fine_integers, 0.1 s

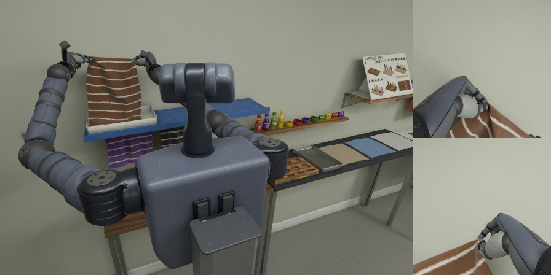R 804 39 1605, 75 64 -15, 62 -61 49, 0, tips 16 40 123, 17 54 124, 6 45 63, -10 43 56, -22 42 51. L 780 236 1630, 62 -77 -15, -77 -56 -31, 0, tips 14 -40 125, 17 -51 126, 6 -45 63, -11 -43 56, -22 -42 51. Base. Camera -455 174 1816, 83 -32 -45, -37 -93 -1
80417,3874,160458,-18818,-13238,-19654,0,1586,3972,12299,1664,5419,12425,622,4483,6313,-963,4280,5594,-2178,4175,5115,77954,23568,162998,17505,-12167,17627,0,1383,-4026,12463,1661,-5123,12557,630,-4504,6254,-1050,-4308,5585,-2189,-4171,5109,0,0,0

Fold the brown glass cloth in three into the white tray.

81554,3817,159187,-18951,-13112,-19603,0,1568,4475,12125,1739,4930,12242,619,4478,6294,-972,4302,5577,-2117,4096,5175,78910,23586,161797,17501,-12148,17632,0,1569,-5072,12162,1828,-4127,12204,630,-4481,6315,-1073,-4341,5558,-2146,-4169,5116,3,0,-5
